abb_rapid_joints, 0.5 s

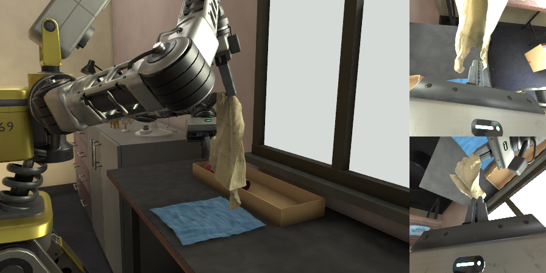R joints 113 63 -70 113 -79 110 -95, 393 -281 380, 35 1 -94, 52 83 20, 2. L joints 78 0 -77 81 -79 54 -31, 383 -229 211, -18 -77 -61, -97 22 0, 2. Torso joints 376. Base. Camera -2 -935 414, 44 88 -18, 89 -45 1
T_ROB_R: MoveAbsJ [112.8,63.5,-69.5,112.7,-79.3,110.0,-94.6], vmax, fine, tool0;
T_ROB_R: g_MoveTo 2.2;
T_ROB_L: MoveAbsJ [78.1,0.5,-77.3,81.2,-79.5,53.6,-30.9], vmax, fine, tool0;
T_ROB_L: g_MoveTo 1.8;
Set_torso [376.4];
Set_base [0.0,0.0,0.0];

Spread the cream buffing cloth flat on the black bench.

T_ROB_R: MoveAbsJ [116.8,59.2,-78.5,114.3,-69.7,105.2,-52.6], vmax, fine, tool0;
T_ROB_R: g_MoveTo 5.2;
T_ROB_L: MoveAbsJ [89.8,19.8,-78.5,102.4,-76.7,66.6,-17.3], vmax, fine, tool0;
T_ROB_L: g_MoveTo 1.0;
